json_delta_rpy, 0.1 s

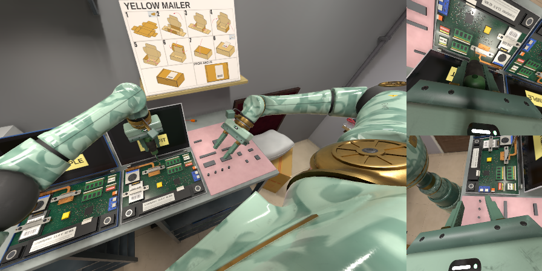R 333 -295 164, 0 71 -71, 100 -1 0, 49. L 501 -84 180, 1 -1 -100, 14 99 -1, 33. Base. Head -36 46. Camera 111 -47 587, 56 -41 -72, -59 -81 0

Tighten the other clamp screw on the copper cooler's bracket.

{"left": {"position": {"x": 0.4, "y": 0.0, "z": 0.1}, "rotation": {"roll": 0.2, "pitch": 0.2, "yaw": 12.5}, "grip": 0.21}}
